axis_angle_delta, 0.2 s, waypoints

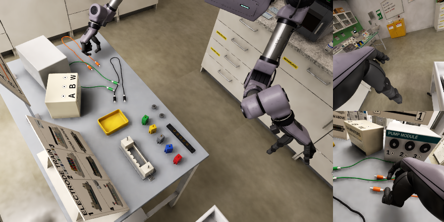R 281 -590 54, 16 43 -89, 88 -46 -6, 12, tips 16 28 108, 23 65 110, 5 44 74, -11 40 66, -27 38 59. L 513 423 324, 21 20 -96, 22 -96 -15, 96, tips 15 12 123, 26 -105 124, 5 -106 125, -16 -106 122, -40 -102 103. Base. Camera 1057 148 1012, -56 -18 -81, -47 87 13

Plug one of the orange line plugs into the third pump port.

right position: 0.0 -1.0 -1.6; rotation: -0.72 -0.58 -0.38 0.2; gripper: 1.3; thumb: 0.0 -0.1 0.0; index: 0.0 0.1 0.0; middle: 0.0 0.0 0.0; ring: 0.0 0.0 0.0; little: 0.0 0.0 0.0
left position: 0.0 0.0 0.0
